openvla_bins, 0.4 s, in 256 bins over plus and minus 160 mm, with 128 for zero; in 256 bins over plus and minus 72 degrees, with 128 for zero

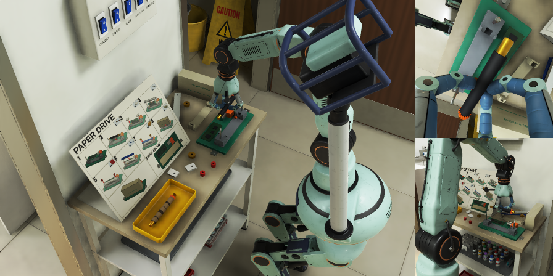R 67 -114 1708, 0 69 73, -86 -37 34, 13, tips 0 -21 133, 10 8 130, -7 8 131. Base. Camera 1272, 0 -69 -72

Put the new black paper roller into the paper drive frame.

141 162 151 128 128 128 0 128 128 128 128 128 128 127 127 128 128 128 128
